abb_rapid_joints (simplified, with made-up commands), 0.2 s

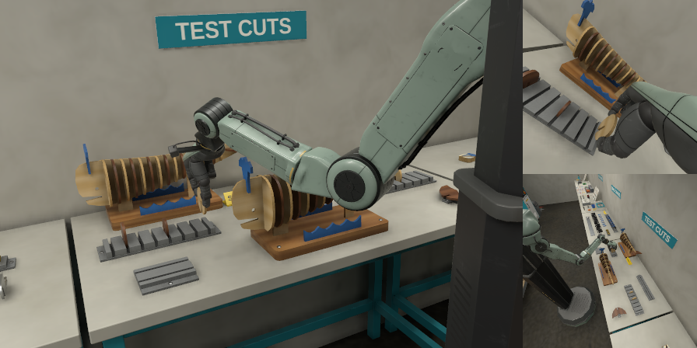R joints -56 27 84 -23 -77 28, 507 523 905, 9 -3 -100, 90 43 7, 30, tips 20 22 148, 20 90 150, 8 53 77, -13 51 68. Torso joints 669. Base. Camera -574 341 1307, 95 2 -31, 1 -100 -5
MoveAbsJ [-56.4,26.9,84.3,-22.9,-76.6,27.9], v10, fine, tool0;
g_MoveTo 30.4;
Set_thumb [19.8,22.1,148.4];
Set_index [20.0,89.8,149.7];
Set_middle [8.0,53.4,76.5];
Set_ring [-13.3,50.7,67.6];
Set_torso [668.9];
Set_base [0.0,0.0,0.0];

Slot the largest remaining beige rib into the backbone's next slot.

MoveAbsJ [-53.5,24.1,94.7,-20.7,-82.8,22.4], v300, fine, tool0;
g_MoveTo 14.9;
Set_thumb [21.7,47.5,142.4];
Set_index [23.2,64.9,143.8];
Set_middle [8.0,53.4,76.4];
Set_ring [-13.3,50.7,67.5];
